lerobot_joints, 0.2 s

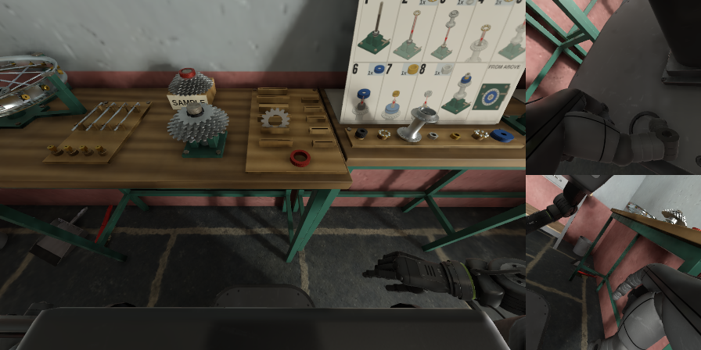R joints 81 125 -121 137 -41 51 84, 181 -266 670, 0 42 -91, 34 85 40, 36, tips 13 6 104, 13 73 105, 5 37 63, -8 34 56, -18 33 50. L joints -4 40 -116 72 -74 -57 129, -28 211 267, -3 2 -100, -82 58 3, 12, tips 61 -12 77, 17 -36 72, 5 -37 62, -8 -34 55, -18 -33 50. Torso joints 473. Base. Head 0 52. Camera 125 0 1137, 62 0 -79, 0 -100 0
{"right_j1.pos": 80.7, "right_j2.pos": 124.7, "right_j3.pos": -120.5, "right_j4.pos": 136.8, "right_j5.pos": -41.4, "right_j6.pos": 50.6, "right_j7.pos": 84.0, "right_grip.pos": 45, "right_thumb_x.pos": 12.7, "right_thumb_y.pos": 5.9, "right_thumb_z.pos": 104.5, "right_index_x.pos": 12.9, "right_index_y.pos": 73.0, "right_index_z.pos": 105.2, "right_middle_x.pos": 5.4, "right_middle_y.pos": 36.7, "right_middle_z.pos": 62.6, "right_ring_x.pos": -8.2, "right_ring_y.pos": 34.0, "right_ring_z.pos": 55.7, "right_little_x.pos": -18.1, "right_little_y.pos": 33.2, "right_little_z.pos": 50.2, "left_j1.pos": -3.9, "left_j2.pos": 39.6, "left_j3.pos": -116.2, "left_j4.pos": 72.2, "left_j5.pos": -73.7, "left_j6.pos": -56.7, "left_j7.pos": 129.2, "left_grip.pos": 15, "left_thumb_x.pos": 61.2, "left_thumb_y.pos": -11.6, "left_thumb_z.pos": 76.9, "left_index_x.pos": 17.4, "left_index_y.pos": -35.6, "left_index_z.pos": 71.5, "left_middle_x.pos": 5.0, "left_middle_y.pos": -36.8, "left_middle_z.pos": 62.2, "left_ring_x.pos": -8.0, "left_ring_y.pos": -33.6, "left_ring_z.pos": 55.2, "left_little_x.pos": -18.3, "left_little_y.pos": -32.7, "left_little_z.pos": 49.6, "t1.pos": 473.3, "forward.pos": 0.0, "left.pos": 0.0, "turn_left.pos": 0.0, "pan.pos": 0.1, "tilt.pos": 51.9}

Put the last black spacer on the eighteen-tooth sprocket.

{"right_j1.pos": 80.7, "right_j2.pos": 124.7, "right_j3.pos": -120.5, "right_j4.pos": 136.8, "right_j5.pos": -41.4, "right_j6.pos": 50.6, "right_j7.pos": 84.0, "right_grip.pos": 45, "right_thumb_x.pos": 12.8, "right_thumb_y.pos": 5.7, "right_thumb_z.pos": 104.5, "right_index_x.pos": 13.1, "right_index_y.pos": 72.8, "right_index_z.pos": 105.4, "right_middle_x.pos": 5.4, "right_middle_y.pos": 36.7, "right_middle_z.pos": 62.7, "right_ring_x.pos": -8.2, "right_ring_y.pos": 34.1, "right_ring_z.pos": 55.7, "right_little_x.pos": -17.8, "right_little_y.pos": 33.3, "right_little_z.pos": 49.8, "left_j1.pos": -4.0, "left_j2.pos": 39.4, "left_j3.pos": -116.2, "left_j4.pos": 71.9, "left_j5.pos": -73.7, "left_j6.pos": -56.7, "left_j7.pos": 129.4, "left_grip.pos": 12, "left_thumb_x.pos": 66.2, "left_thumb_y.pos": -13.6, "left_thumb_z.pos": 72.3, "left_index_x.pos": 17.0, "left_index_y.pos": -33.7, "left_index_z.pos": 67.0, "left_middle_x.pos": 5.1, "left_middle_y.pos": -36.1, "left_middle_z.pos": 63.0, "left_ring_x.pos": -8.1, "left_ring_y.pos": -33.6, "left_ring_z.pos": 55.3, "left_little_x.pos": -18.1, "left_little_y.pos": -32.7, "left_little_z.pos": 49.7, "t1.pos": 473.3, "forward.pos": 0.0, "left.pos": -0.2, "turn_left.pos": 0.0, "pan.pos": 0.1, "tilt.pos": 51.9}
